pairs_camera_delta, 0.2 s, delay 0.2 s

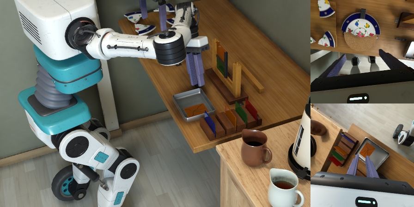R 153 -78 1685, 19 93 32, -64 -12 76, 26. L -6 -341 1933, 9 77 63, 57 48 -67, 128. Base. Camera 1131, -9 -77 -63

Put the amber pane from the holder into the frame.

R: position x=+43 y=+19 z=-45 rotation rx=+3.4 ry=-28.0 rz=-9.6 | L: position x=+0 y=+0 z=+0 rotation rx=+0.1 ry=+0.0 rz=+0.0
